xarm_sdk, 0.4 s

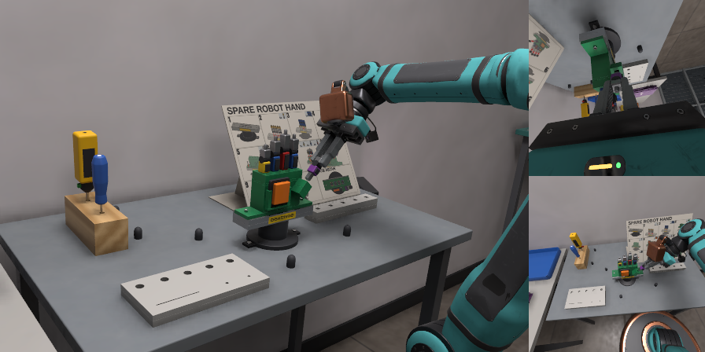R 386 127 189, -7 66 -75, -99 -11 0, 17. Camera -465 864 474, 79 -54 -29, -55 -83 7
arm.set_servo_cartesian([385.5, 127.2, 188.6, 179.9, 41.6, -83.9])
arm.set_gripper_position(129)

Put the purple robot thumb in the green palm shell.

arm.set_servo_cartesian([384.9, 129.5, 185.2, 180.0, 41.9, -83.9])
arm.set_gripper_position(0)
